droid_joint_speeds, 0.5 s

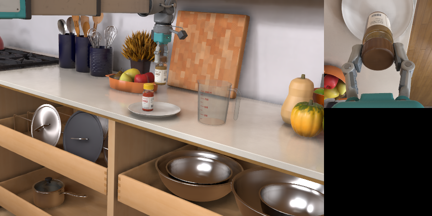R joints -85 205 191 0 -90 85, 119 873 207, 0 0 -100, 0 -100 0, 37. Torso joints 817. Camera 1005 -261 417, -59 77 -26, 78 62 5

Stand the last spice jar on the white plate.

[0.00, 0.000, 0.000, 0.00, 0.00, 0.00, 0.59, -0.100]
